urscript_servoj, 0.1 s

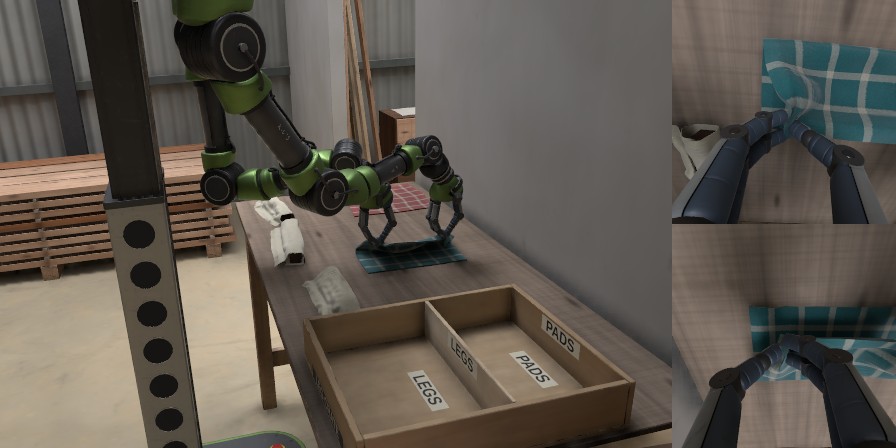R joints -27 27 72 -16 -64 -153, 637 36 81, -2 1 -100, -100 -5 2, 0, tips 0 -10 146, 12 7 147, -12 8 147. L joints -29 -5 114 -17 -73 -153, 452 52 79, 0 -1 -100, 100 -4 0, 0, tips 0 13 145, 12 -5 148, -12 -3 146. Torso joints 711. Base. Camera -13 -1382 685, 23 91 -35, 97 -26 -4
servoj([-0.4709, 0.4736, 1.2646, -0.2746, -1.1143, -2.6750]) # right
rq_move(255) # right
set_thumb([0.000, -0.010, 0.146]) # right
set_index([0.012, 0.007, 0.147]) # right
set_middle([-0.012, 0.008, 0.147]) # right
servoj([-0.5041, -0.0837, 1.9894, -0.3028, -1.2760, -2.6770]) # left
rq_move(255) # left
set_thumb([0.000, 0.013, 0.145]) # left
set_index([0.012, -0.005, 0.148]) # left
set_middle([-0.012, -0.003, 0.146]) # left
set_torso([0.711])
set_base([0.000, 0.000, 0.0000])

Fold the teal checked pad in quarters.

servoj([-0.4544, 0.4621, 1.2370, -0.2688, -1.0719, -2.6801]) # right
set_thumb([0.000, 0.002, 0.141]) # right
set_index([0.012, -0.001, 0.144]) # right
set_middle([-0.012, -0.001, 0.144]) # right
servoj([-0.5303, -0.0771, 1.9394, -0.3230, -1.2428, -2.6385]) # left
set_thumb([0.000, 0.004, 0.142]) # left
set_index([0.012, 0.006, 0.143]) # left
set_middle([-0.012, 0.003, 0.143]) # left
set_base([0.000, 0.000, 0.0001])
